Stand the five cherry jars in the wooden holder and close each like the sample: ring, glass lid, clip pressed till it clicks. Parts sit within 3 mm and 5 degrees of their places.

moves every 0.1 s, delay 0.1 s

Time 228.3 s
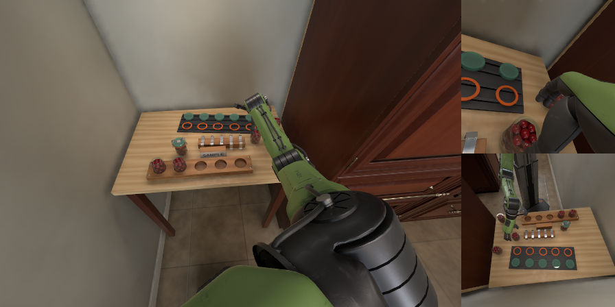C550 R535648418500600500550500587085t515497625i524596626m506597625r490540566e545607326

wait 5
R499500499
hold
hold
hold
R501504499t500504500i500496500m500495500
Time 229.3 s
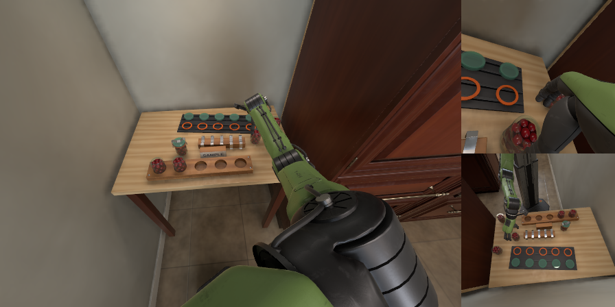C550 R534648418500600500550500587085t515497625i524596626m506597625r490540566e546608326

R502509498
R501515498500499500500t500504500i500496500m500495500
R500518499500498500500t500504500i500497500m500497500
R500519500500497500500t500504500m500497500
R500518500500497500500t500502500m500499500
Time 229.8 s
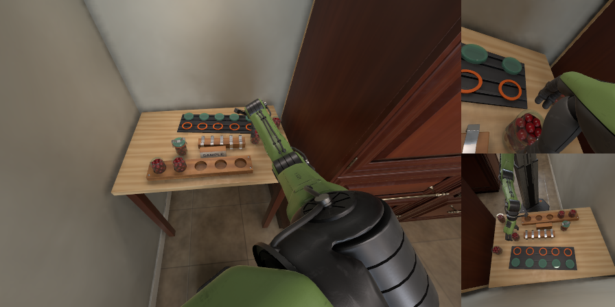C550 R535655417500600500548500588073t515503625i524591626m506590625r490540566e545609324

R500513500t500505500i500498500m500497500
R500508500500499500500t500512500i499494500m500493500r500500497
R500504500t500505500i500494500m500493500r500500501
R499502499t500509500i500489500m500490500r500500501
Rt500498500i500495500m500495500
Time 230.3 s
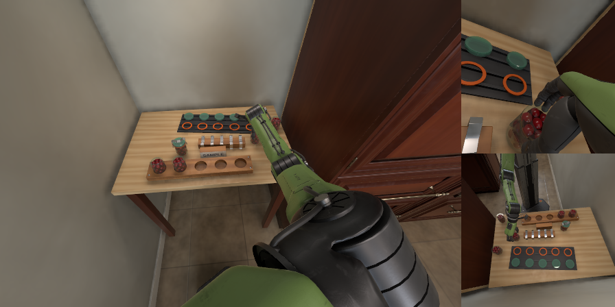C550 R535660417500600500546500589056t515511625i524583626m506582625r490540566e545610324

Ri500495500m500495500
Rt500502500i500499500m500499500
R500500500t500512499i500495499m500495499r500501498
Rt501521497i499491499m500492498r500500497
Rt501521497i499491499m500490498
R500497500t502522496i499488498m500487497r500500497
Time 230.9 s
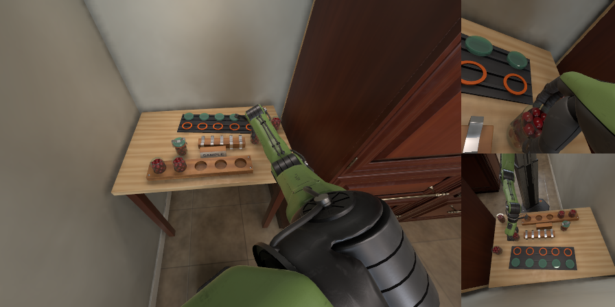C550 R535660417500600500546500589049t515514625i524578625m506579625r490540563e545610324

R499486500500502500500r500500497
R497472499500503500500t501522496
R489459494r500500497
R480455487500500500500
R469464479500494500500
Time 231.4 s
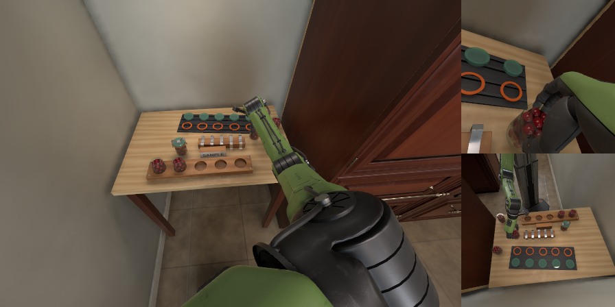C550 R531646415500600500548500588049t515514625i524578625m506578625r490540559e546609324

R460478473500489500500t501521496r500501498
R454492470500485500500
R452498470500482500500
R452501470499481500500t501521497i499490499m500489498r500501499
R453501470499481500500t501520497
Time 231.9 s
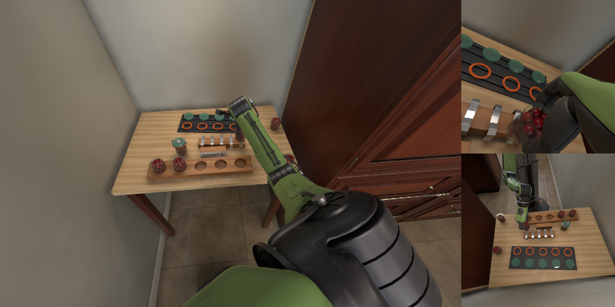C550 R509641400500600500523500597049t515514624i524577625m506578625r490542557e540618317

R454501471500480500500m500490498r500501499
R456501472500480500500t501519497i499491499r500501499
R456500473500481501500t501517498i499492499m499491498
R456501472500481501500t501516498
R457502472500481500500t501515498i499493499m500492498
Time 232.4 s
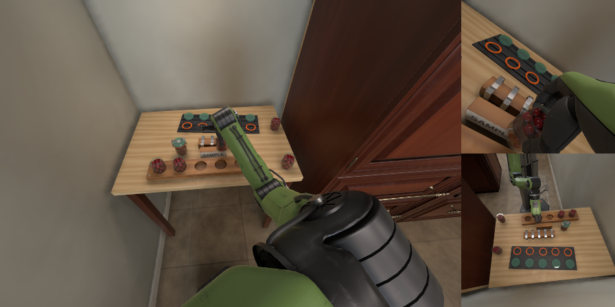C550 R487641386500600500488500599049t515513624i524578625m506578626r490543556e530625308

R457502472499481500500
R457506472499481500500
R459512474500482500500
R471517481500487500500
R483518488500492500500
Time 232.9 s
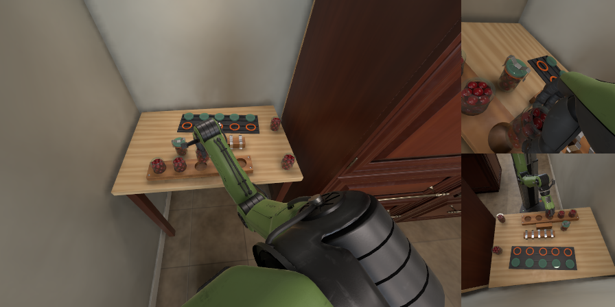C550 R467646374501600500458500591049t516513624i524578625m506578625r490543556e518629299

R493512495
hold
hold
hold
R500501498
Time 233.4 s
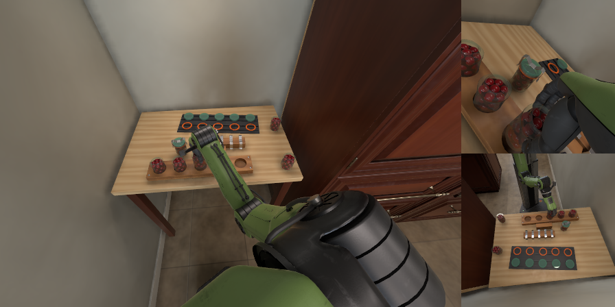C550 R465650372500600500455500590049t516513624i524578625m506578625r490543556e517629297

R501503497
R502505498
R501505499
R500507500500500500500
R499509500
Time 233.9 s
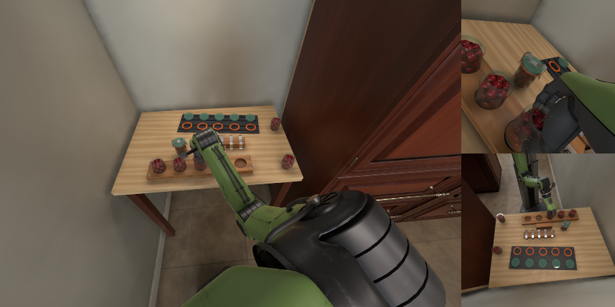C550 R466653372500600500455500590049t516513624i524578625m506578625r490543556e518630295

R500510500
R500510499
R500508499
R500505499
R500502500
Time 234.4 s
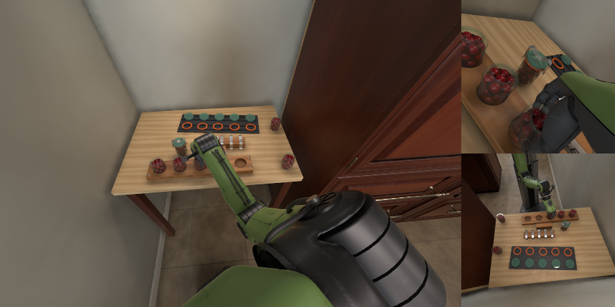C550 R466658372500600500455500589049t516513624i524578625m506578625r490543556e519631294

R500500500
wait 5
R500500500
hold
Rt499516498m500491498
hold
R500501500t500512498i499494499m500493498
Rt500504500i500498500m500498500
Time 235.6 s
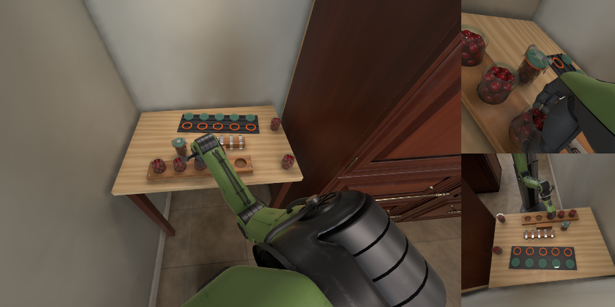C550 R466658372500600500455500589049t515513624i524577625m507577625r490543556e519631294

Rt501499500i500501500m500501500
R500500500t501499500i500503500m500503500
Rt500498500i500504500m500504500
R500500500t500497500i500505500m500505500
Rt500495500i500506500m500506500r500498504
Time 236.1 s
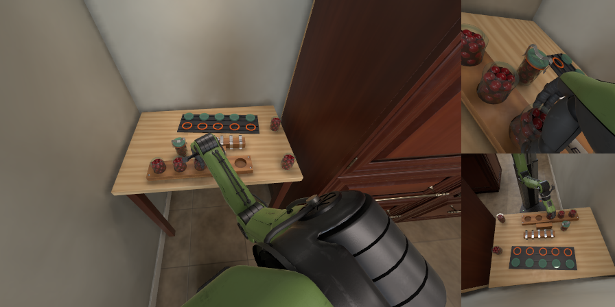C550 R466658372500600500455500589055t516510624i524581625m507581625r490543556e519631294

Rt500497500r500499505
Rt500499500r500499506
Rr500499506
R500498500t499497500i500504500m500504500r500499505
R500487500t499490500i500511500m500511500
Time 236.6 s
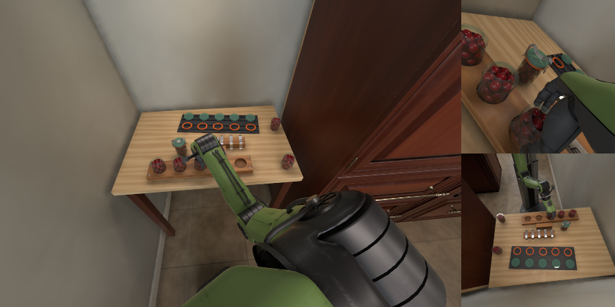C550 R466658372500600500455500590064t516507624i524586625m507586625r490541563e519631294

R500475500
R500471500t500493500
R500475500500501500500
R500485500
hold
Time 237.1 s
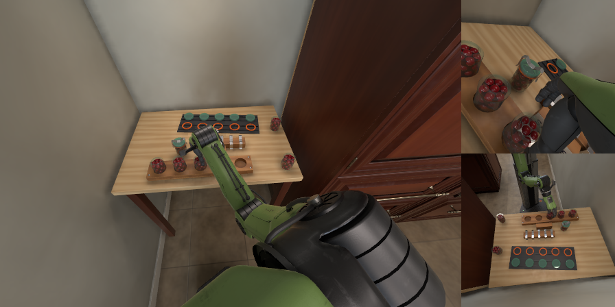C550 R466646372500600500456500590085t515497625i524596625m507596625r490541565e517629297

hold
hold
B499500496
B495500486
B490500471
R502499499 B485501456
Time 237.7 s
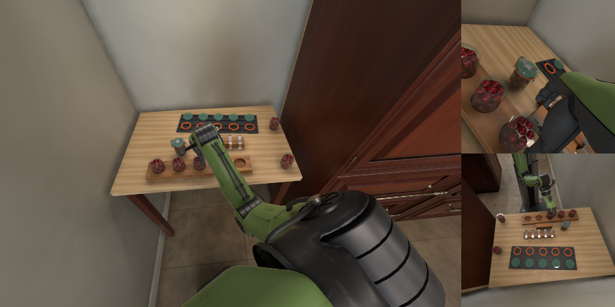C550 R466647372500600500456500590085t515496625i524596625m507596625r490541565e519629296

B481501443
B478501434
B476502428
R500499500 B474502423
B474502424
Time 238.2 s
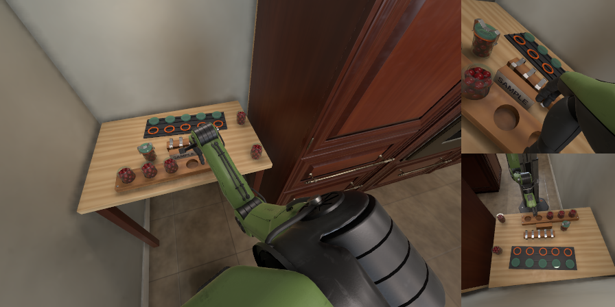C550 R466646372500600500456500590085t515496625i524596625m507596625r490541565e520629296

B475502429
B478501436
B482501446
R498501500 B486501458
B491501471
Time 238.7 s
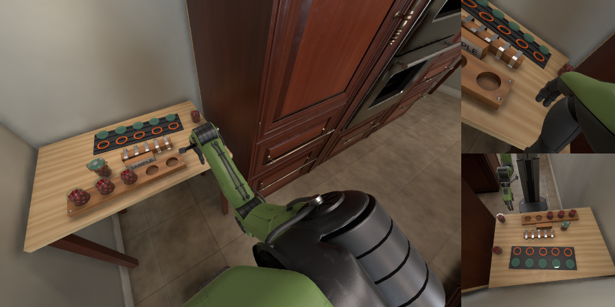C550 R466646372500600500456500590085t515496625i524596625m507596625r490541565e518629297

B496500488
R498500500
hold
R499500501
hold
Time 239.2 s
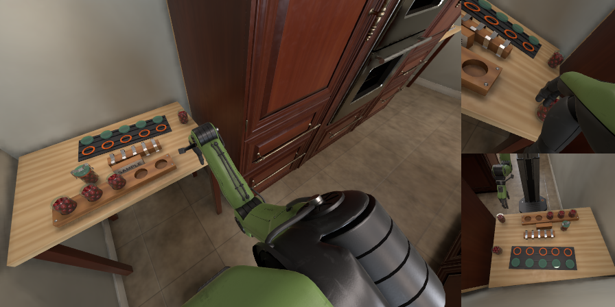C550 R466646372500600500456500590085t515496625i524596625m507596625r490541565e517629297

hold
hold
hold
R500501512500502500500
R501501524500504500500
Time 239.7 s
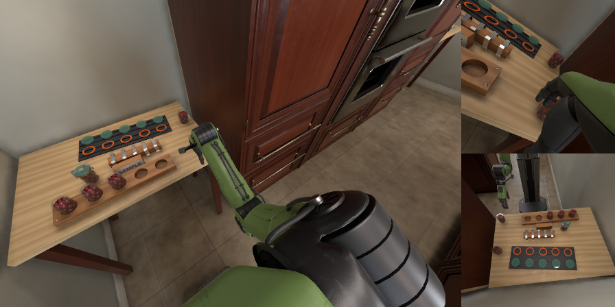C550 R466646372500600500456500590085t515496625i524596625m507596625r490541565e517629298

R501502537500506500500
R501503544500507500500
R501503548500507500500
R501502547501506500500
R502501538501505500500
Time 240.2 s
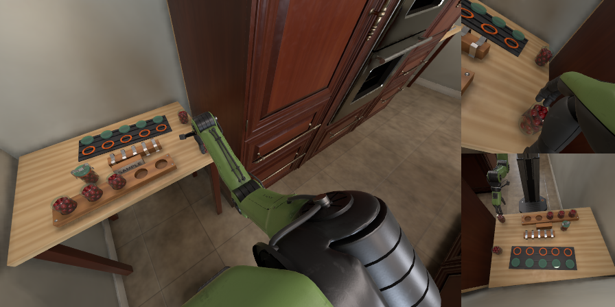C550 R466648393501600499467501594085t515496625i524596625m507597625r490541565e514618313

R502501526
R502500513501502500500
R501500505
hold
R500499500500500500500
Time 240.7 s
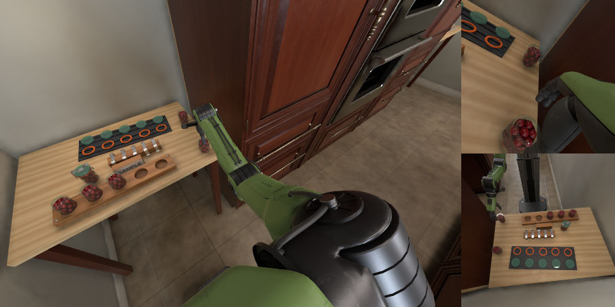C550 R467648402500600500471500596085t515496625i524596625m507597625r490541565e512614318

hold
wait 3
R499500499
hold
hold
hold
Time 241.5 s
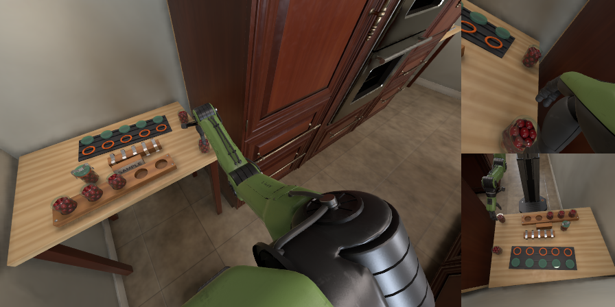C550 R467648402500600500471500596085t515496625i524596625m507597625r490541565e512614318

R500509500t500504500i499495500m500495500
R500518499
R500524499500499500500t500504500i500495500m500495500
R500522500t500504500
R501518500t500504500i500498500m500497500
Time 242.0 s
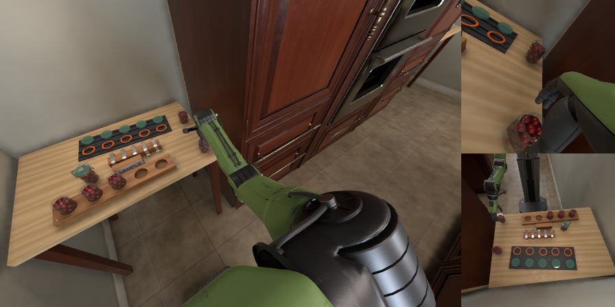C550 R467656402500600500470500595075t515501625i524591625m507591625r490541565e513615316

R500512500t500502500i500497500m500497500
R500506500t500509500i500489500m500489500
R500503500t500511500i500488500m500488500
Rt500510500i500490500m500490500
Rt500502500
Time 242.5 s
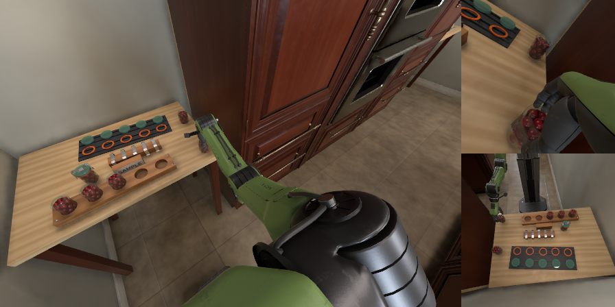C550 R467660402500600500470500595052t515511625i524579625m507579625r490541565e513616316

Rt500504500
Rt500513498i499495499m500494498r500500497
Rt501521497i499491499m499491498
Rr500500497
R500497500t501522496i499488498m500487497r500500497
R499486499i499487498m500487497
R497471498r500500497
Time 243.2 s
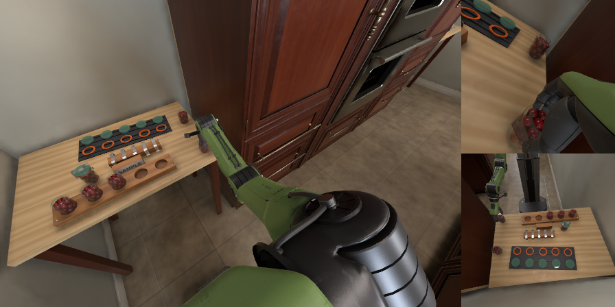C550 R467659402500600500470500595049t515514624i524577625m506578625r490541561e513616316

R488458493500497500500i499488498r500501497
R478454487500494500500
R465465479500489500500t501520497i499490498m500489497r500501497
R456479474500485500500
R451493471500483500500t501519498i499491499m500490498r500501498
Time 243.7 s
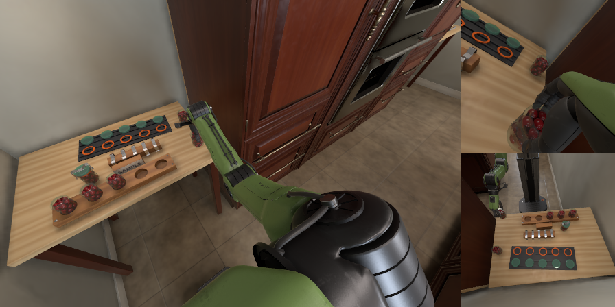C550 R456641396500600500459500591049t515513624i524576625m506577625r490542557e505614315

R449498471500482500500
R449501470500482500500t501518498
R449500469500483500500t501517498i499492499m500491498
R449501469500483500500t501516498
R449500469500484500500t501515498i499493499m500492498
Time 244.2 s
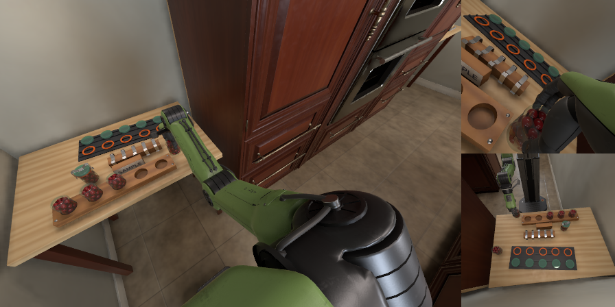C550 R431641381500600500433500574049t515513625i524577626m507577626r490543556e490610308

R449500470500484500500t501514498
R450502469500485500500
R451506470500486501500
R454512472500488501500t501516498
R467517479500492500500
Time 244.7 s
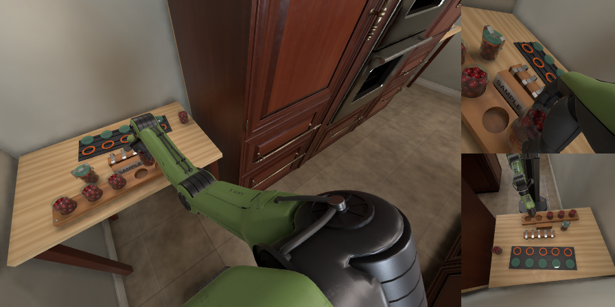C550 R405644366500600500415500553050t515512624i524577626m507577626r490543556e477601304

R482518488
R494512495
R499503498500500501500
hold
hold
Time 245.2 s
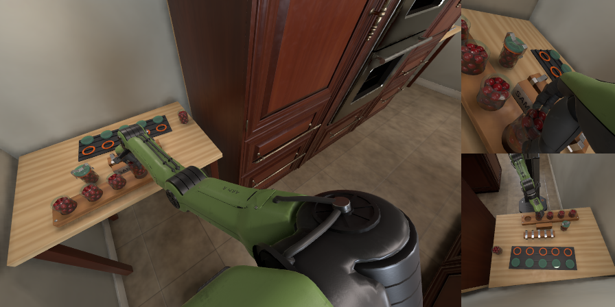C550 R398650362500600500413500549049t515512624i524577626m507577626r490543556e475599304

R501501498
R501504498
R501506498
R501506499
R501507499
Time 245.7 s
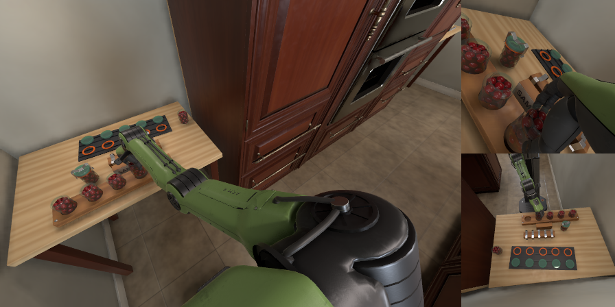C550 R398652361500600500413500549049t515512624i524577626m507577626r490543556e475600303

R500508500
R500509500
R500509501
R500508500500501500500
R500505500
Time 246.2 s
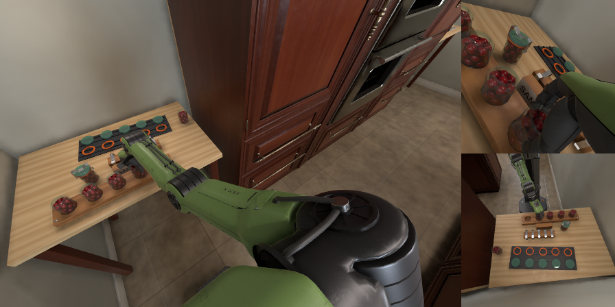C550 R398657361500600500413500549049t515512624i524577626m507577626r490543556e475599304

R500502500
R500500500
hold
hold
R500500500t500508499i500496499m500495499
Rt500501500i500499500m500499500
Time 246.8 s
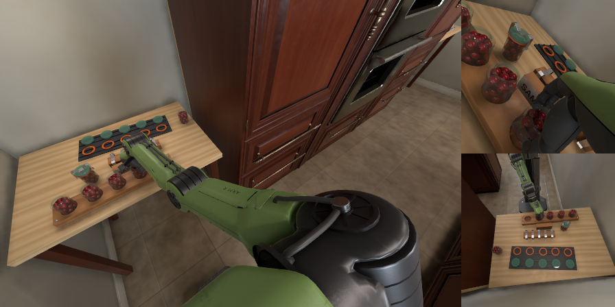C550 R398658361500600500413500550050t515512624i524577625m507577626r490543556e475599304

Rt500499500i500502500m500502500
Rt500498500i500503500m500503500
Rt500497500i500504500m500504500
Rt500495500i500508500m500507500r500499502
Rr500499505
Rt500499500r500499506
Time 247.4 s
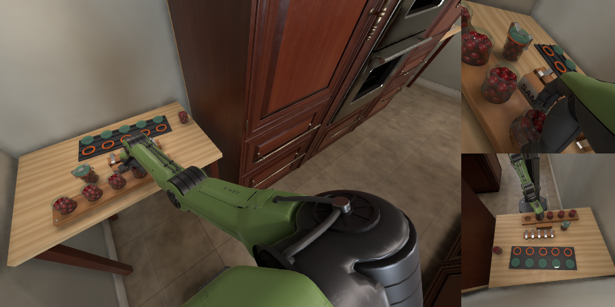C550 R398658361500600500413500550064t515506624i524585626m507585626r490542558e475599304

Rt500501500i500501500r500499506
Rt500502500r500499505
R500494500t500493500i500509500m500509500r500499504
R500483500500499500500t500490500i500511500m500511500
R504471501
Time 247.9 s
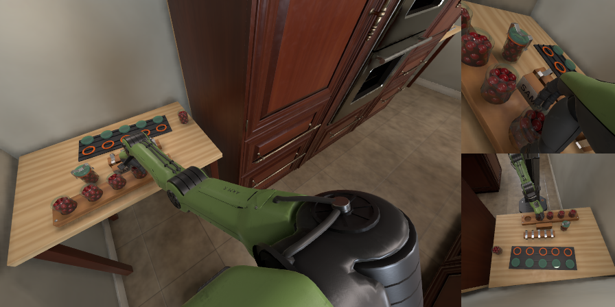C550 R398655361500600500413500549077t515501625i524593626m507593626r490540565e475600304

R512464504500500500500
R524468509500503500500
R535480514500507500500
R543493517499510500500
R545499518499511500500
